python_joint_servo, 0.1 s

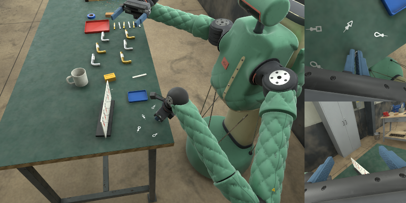R joints 85 58 -48 132 -117 53 45, 661 -143 393, 76 63 -14, 64 -77 -1, 110. L joints 62 49 -54 134 -103 89 22, 599 112 15, 24 -35 -90, -82 -57 0, 6. Torso joints 473. Camera 845 717 829, -23 -64 -73, -94 34 0
right.servo_j([1.489, 1.020, -0.845, 2.300, -2.041, 0.920, 0.780])
right.gripper.move(0.110)
left.servo_j([1.086, 0.855, -0.935, 2.342, -1.805, 1.556, 0.379])
left.gripper.move(0.006)
torso.move(0.473)

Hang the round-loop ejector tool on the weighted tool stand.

left.servo_j([1.088, 0.846, -0.945, 2.373, -1.879, 1.599, 0.575])
left.gripper.move(0.008)
